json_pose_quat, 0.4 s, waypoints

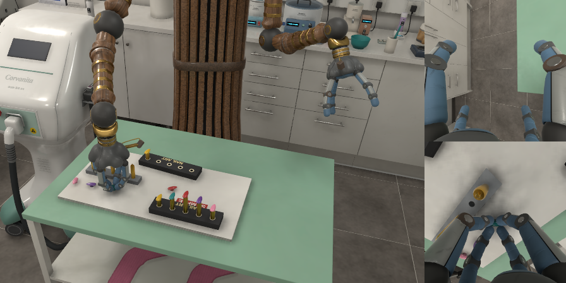R 712 -413 826, -1 0 -100, 91 -42 -1, 15, tips 0 -18 179, 17 0 179, 0 17 179, -17 0 179. L 625 439 1079, 54 19 -82, 31 -95 -2, 195, tips 0 110 179, 110 0 179, 0 -110 179, -110 0 179. Base. Camera 1797 -212 1721, -83 11 -55, 10 99 4
{"right": {"position": [0.712, -0.413, 0.826], "rotation": [0.003, -0.841, -0.541, 0.001], "gripper": 0.015, "thumb": [0.000, -0.018, 0.179], "index": [0.017, 0.000, 0.179], "middle": [0.000, 0.017, 0.179], "ring": [-0.017, 0.000, 0.179]}, "left": {"position": [0.625, 0.439, 1.079], "rotation": [0.056, -0.942, -0.147, -0.296], "gripper": 0.195, "thumb": [0.000, 0.110, 0.179], "index": [0.110, 0.000, 0.179], "middle": [0.000, -0.110, 0.179], "ring": [-0.110, 0.000, 0.179]}, "base": [0.000, 0.000, 0.000]}

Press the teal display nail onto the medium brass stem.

{"right": {"position": [0.712, -0.413, 0.846], "gripper": 0.030, "thumb": [0.000, -0.027, 0.179], "index": [0.025, 0.000, 0.179], "middle": [0.000, 0.025, 0.179], "ring": [-0.028, 0.000, 0.179]}, "base": [0.000, 0.000, 0.001]}
